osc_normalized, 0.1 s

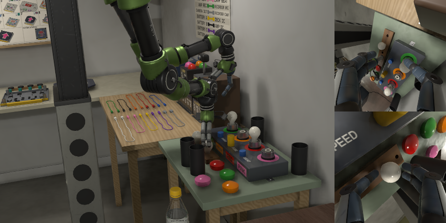R 399 40 59, -19 -43 -88, -37 -80 47, 50, tips 0 -34 145, 12 33 146, -12 34 147. L 528 227 227, -45 -14 -88, 85 24 -47, 60, tips 0 39 146, 12 -38 147, -12 -38 147. Base. Camera -149 -1471 713, 24 92 -30, 96 -27 -6

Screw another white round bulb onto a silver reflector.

[0.000, 0.000, 0.000, 0.000, 0.000, 0.000, 0.35, 0.000, 0.007, 0.000, 0.000, -0.007, 0.000, 0.000, -0.007, 0.000, 0.000, 0.000, 0.000, 0.000, 0.000, 0.000, 0.03, 0.000, 0.000, 0.000, 0.000, 0.000, 0.000, 0.000, 0.000, 0.000, 0.000, 0.000, 0.000]
